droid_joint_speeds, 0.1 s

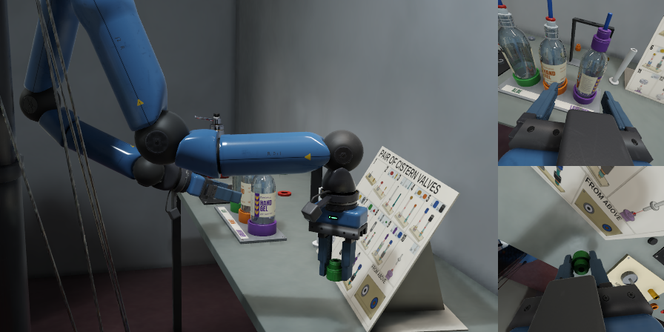R joints 19 15 79 0 -94 -64, 503 -358 928, 0 0 -100, 71 -70 0, 33. L joints -28 -26 94 -86 -35 100, 427 172 937, 93 14 -34, 15 -99 0, 84. Torso joints 845. Base. Camera 49 -1404 1383, 26 94 -23, 97 -26 2

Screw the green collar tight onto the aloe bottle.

[-0.51, -0.04, 0.31, 0.00, -0.31, -0.19, 0.72, -0.01, 0.00, 0.00, 0.00, -0.01, 0.00, 0.10, 0.000, 0.000, 0.000, 0.00]
